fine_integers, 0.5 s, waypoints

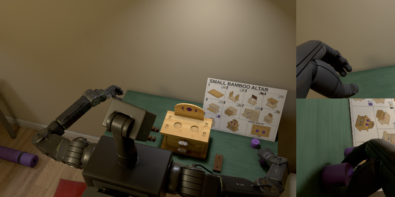R 543 -524 29, 44 -22 -87, 64 76 13, 36, tips 12 15 104, 18 64 106, 3 64 106, -10 59 103, -23 60 92. L 581 271 264, 32 -53 -78, -95 -21 -25, 22, tips 13 -22 105, 18 -56 106, 4 -56 106, -11 -57 102, -23 -59 92. Base. Camera -415 -268 1342, 66 25 -70, 30 -95 -6
54318,-52371,2910,9399,24595,-690,3647,1239,1484,10440,1773,6384,10550,349,6397,10568,-1027,5903,10262,-2267,5986,9179,58069,27068,26447,21019,-18394,9255,2199,1255,-2164,10464,1763,-5649,10557,381,-5599,10554,-1065,-5730,10183,-2262,-5911,9214,0,0,0

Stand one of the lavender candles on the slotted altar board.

54462,-51247,6208,8718,24826,-377,2162,1346,3610,9897,1770,5160,10241,347,5633,10345,-1026,5607,10160,-2268,5946,9179,58073,27048,26452,21020,-18395,9252,2212,1251,-2172,10464,1761,-5653,10556,383,-5613,10560,-1063,-5650,10179,-2267,-5924,9215,-9,11,-2
